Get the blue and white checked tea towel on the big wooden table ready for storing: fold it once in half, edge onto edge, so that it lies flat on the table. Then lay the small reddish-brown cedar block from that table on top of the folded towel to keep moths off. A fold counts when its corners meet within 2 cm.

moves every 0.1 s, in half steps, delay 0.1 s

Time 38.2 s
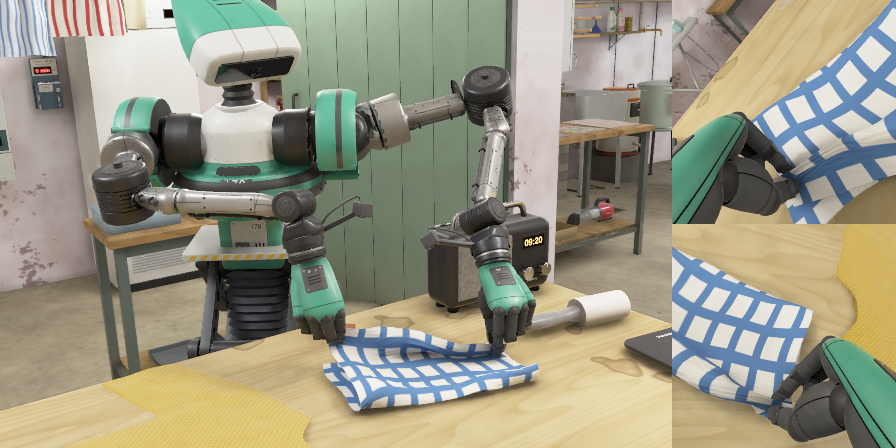C515 R494618503514591539516537409000t514534625i517549625m506545564r490543556l478542551e405563542 L559628509500600500483500599000t515463625i517448626m506455563r490457556l478458551e575534602

R488498496
hold
hold
hold
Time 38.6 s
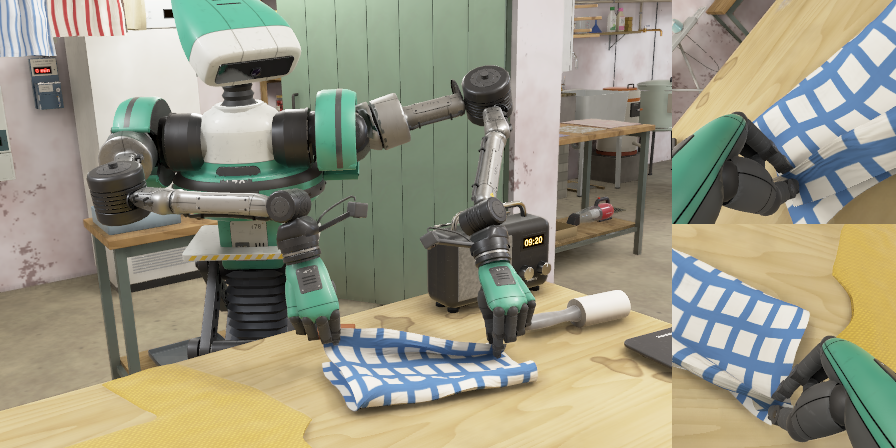C515 R493618503514591540516537409000t514534625i517549625m506545564r490543556l478542551e404563542 L559628509500600500483500599000t515463625i517448626m506455563r490457556l478458551e575534602

R498500499t502512496i502488495
Rt501511497i501490496
hold
Rt501511497
Rt502513496i502488495
Rt502514495i503486494m500500499
Rt502516495i503484493
R500502500t502518494i503482492
R503508500t503520493i504481491
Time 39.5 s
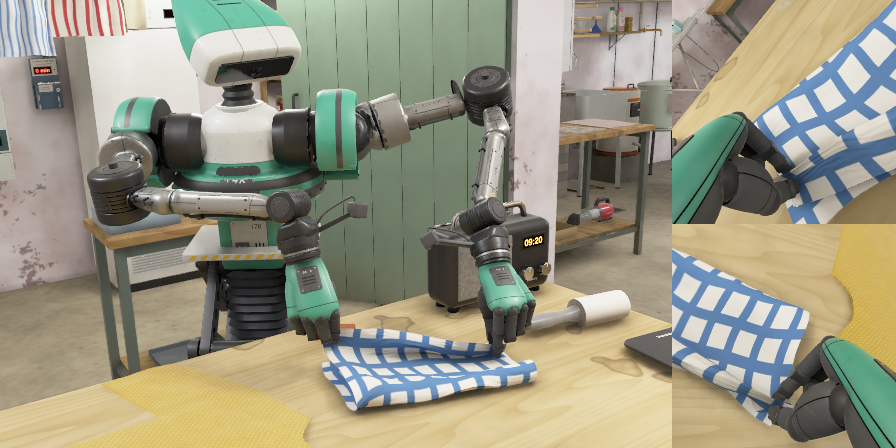C515 R493618503514591539516537409000t515535625i517548625m506545563r490543556l478542551e404563542 L559628509500600500483500599000t515463625i517448626m506455563r490457556l478458551e575534602

R504516501
R506520499t502515495i502487494
R506522499t501510497i501491496
R507522497i502491496
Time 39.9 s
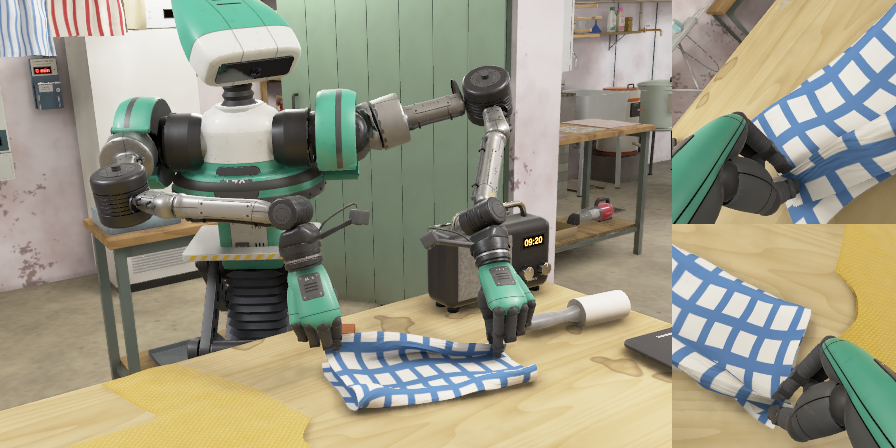C515 R493622502514591540515538409000t514535625i517549625m506545563r490543556l478542551e405565542 L559628509500600500483500599000t515463625i517448626m506455563r490457556l478458551e575534602

R506520495
R504518491496500499500m500500501
R502516487493500500500
R503514485491500499500
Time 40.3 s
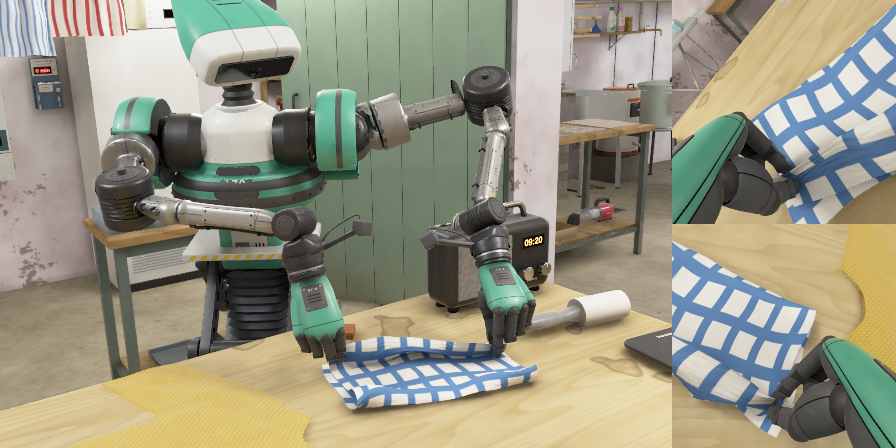C515 R494626501514592538516535408000t515535625i518549625m506545563r490543556l478542551e407566543 L559628509500600500483500599000t515463625i517448626m506455563r490457556l478458551e575534602

R502512487490500498500
Rt501511497i501489496
R500506497t501513496i501488495
Rt502515495i502486494m500500499
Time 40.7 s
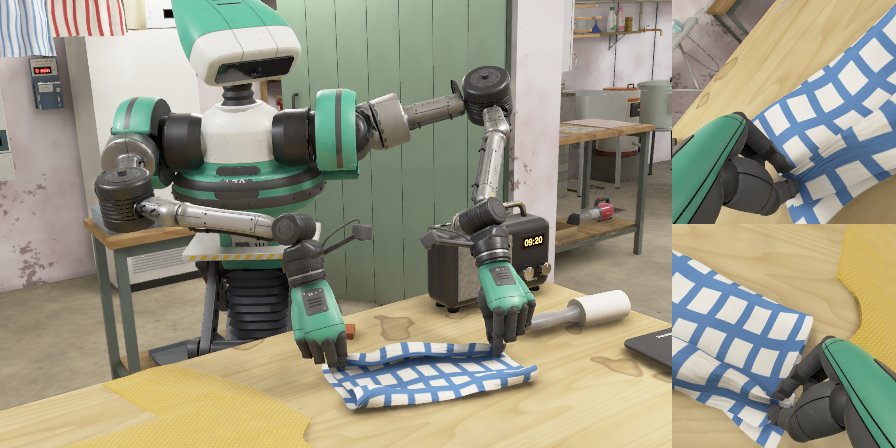C515 R495627499515593533516531406000t514534625i517548625m506545564r490543556l478542551e406567543 L559628509500600500483500599000t515463625i517448626m506455563r490457556l478458551e575534602

Rt502517495i502485494
Rt502520493i503483492
Rt503521493i504482492
Ri502483492
hold
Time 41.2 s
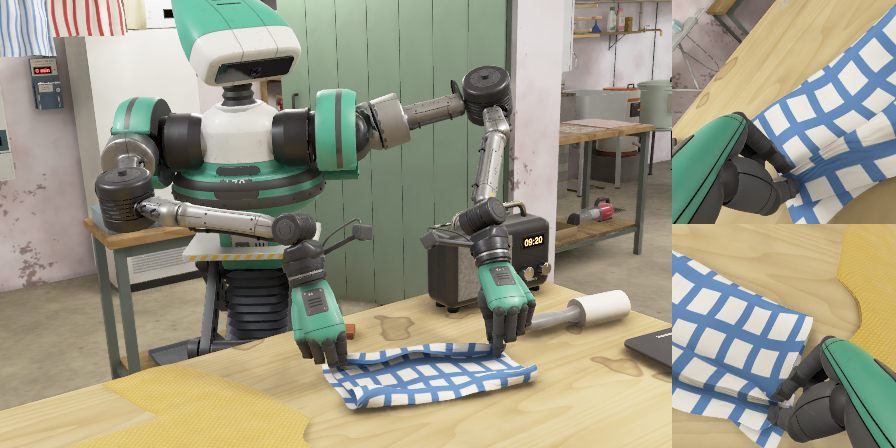C515 R495627499515593533516531406000t515533625i518547624m506545563r490543556l478542551e406567543 L559628509500600500483500599000t515463625i517448626m506455563r490457556l478458551e575534602

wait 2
R500504497497500500500
R499504494493500500500
R497508493488500499500
R496510495484500498500
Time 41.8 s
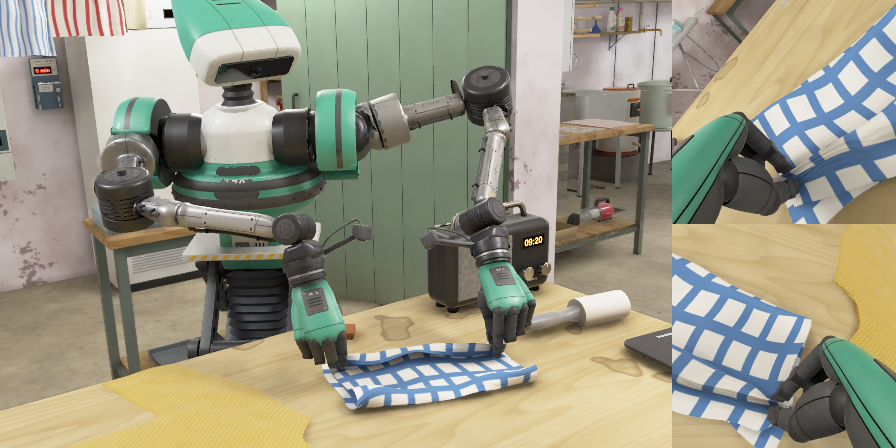C515 R495627498516594529516526405000t515533625i518547624m506545563r490543556l478542551e406567543 L559628509500600500483500599000t515463625i517448626m506455563r490457556l478458551e575534602

R498512496481500496500
R500514500481500496500
R499510502487500498500
hold
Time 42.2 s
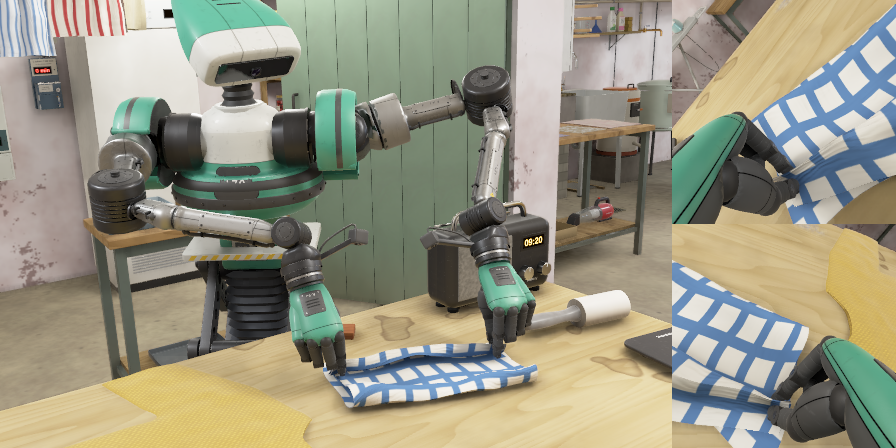C515 R495629497518597518517515402000t515534625i518548625m506545563r490543556l478542551e402567542 L559628509500600500483500599000t515463625i517448626m506455563r490457556l478458551e575534602

R500500500t502515495i502487494
Rt501511497i501491496
hold
Ri502490496
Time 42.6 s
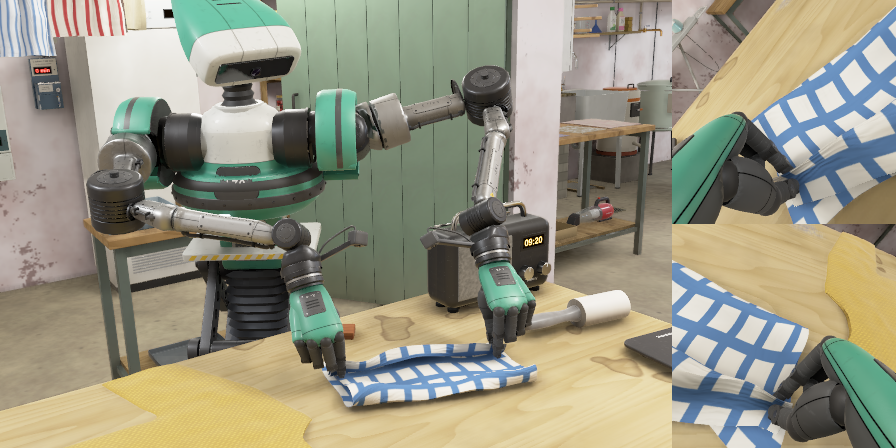C515 R495629497518597517517514402000t514535625i517550625m506545563r490543556l478542551e402567542 L559628509500600500483500599000t515463625i517448626m506455563r490457556l478458551e575534602

Rm500500501
R500500503496500499500e493510503
R498500506488500499500e486516502
R496502509482500497500t501510497
R495502511481500496500
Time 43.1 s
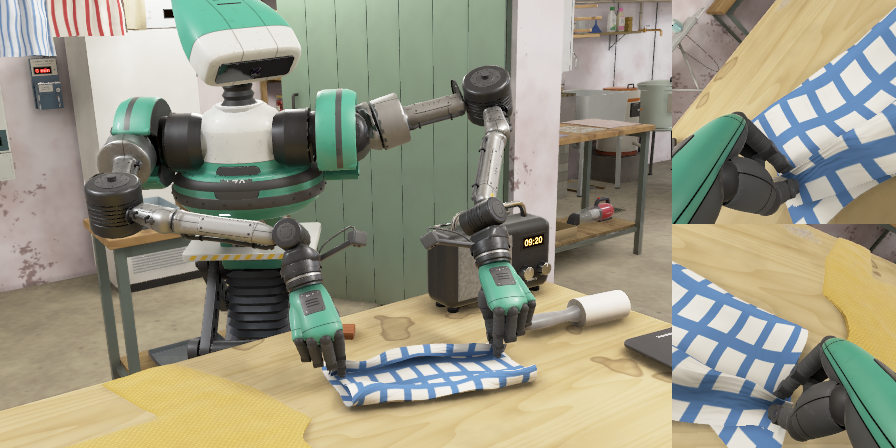C515 R494629498519598508517505402000t515535625i518550625m506545564r490543556l478542551e400569542 L559628509500600500483500599000t515463625i517448626m506455563r490457556l478458551e575534602

R498502510485500497500
Rt501511497i501488496
Rt502513496i502487494
Rt502514496i503485494m500500499
